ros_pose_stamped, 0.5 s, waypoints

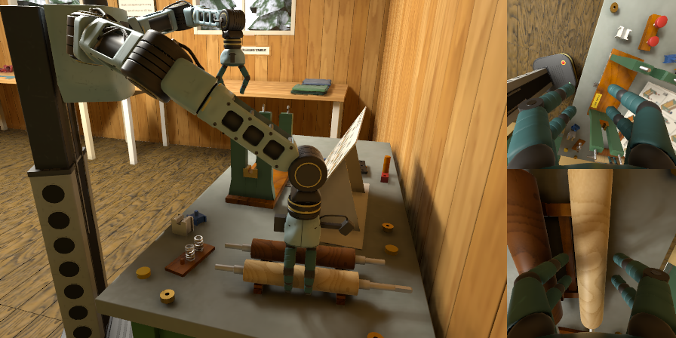R 452 -566 43, 0 0 -100, -40 -92 0, 60, tips 19 -39 131, 19 38 131, -19 38 131, -19 -39 131. L 445 122 301, 0 0 -100, 98 -19 0, 44, tips 19 30 131, 19 -31 131, -19 -31 131, -19 30 131. Base. Camera 231 -1106 481, 21 91 -36, 97 -23 1
right_pose: {position: {x: 0.4517, y: -0.5660, z: 0.0433}, orientation: {x: -0.979, y: 0.203, z: 0.001, w: 0.001}}
right_gripper: {position: 0.0604}
right_thumb: {thumb_x: 0.0186, thumb_y: -0.0386, thumb_z: 0.1306}
right_index: {index_x: 0.0186, index_y: 0.0381, index_z: 0.1310}
right_middle: {middle_x: -0.0186, middle_y: 0.0383, middle_z: 0.1312}
right_ring: {ring_x: -0.0186, ring_y: -0.0385, ring_z: 0.1311}
left_pose: {position: {x: 0.4452, y: 0.1221, z: 0.3009}, orientation: {x: 0.773, y: 0.635, z: 0.000, w: 0.001}}
left_gripper: {position: 0.0444}
left_thumb: {thumb_x: 0.0186, thumb_y: 0.0300, thumb_z: 0.1314}
left_index: {index_x: 0.0186, index_y: -0.0306, index_z: 0.1309}
left_middle: {middle_x: -0.0186, middle_y: -0.0306, middle_z: 0.1314}
left_ring: {ring_x: -0.0186, ring_y: 0.0302, ring_z: 0.1312}
base: {forward: 0.0000, left: 0.0000, turn_left: 0.000}

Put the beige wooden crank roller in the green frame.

right_pose: {position: {x: 0.4519, y: -0.5663, z: 0.0385}, orientation: {x: -0.979, y: 0.203, z: 0.000, w: 0.000}}
right_gripper: {position: 0.0371}
right_thumb: {thumb_x: 0.0186, thumb_y: -0.0266, thumb_z: 0.1316}
right_index: {index_x: 0.0186, index_y: 0.0261, index_z: 0.1310}
right_middle: {middle_x: -0.0186, middle_y: 0.0263, middle_z: 0.1312}
right_ring: {ring_x: -0.0186, ring_y: -0.0265, ring_z: 0.1311}
left_pose: {position: {x: 0.4449, y: 0.1220, z: 0.3010}, orientation: {x: 0.773, y: 0.635, z: 0.000, w: 0.001}}
left_gripper: {position: 0.0446}
left_index: {index_x: 0.0186, index_y: -0.0303, index_z: 0.1308}
left_middle: {middle_x: -0.0186, middle_y: -0.0303, middle_z: 0.1313}
left_ring: {ring_x: -0.0186, ring_y: 0.0305, ring_z: 0.1307}
base: {forward: -0.0001, left: 0.0000, turn_left: 0.000}
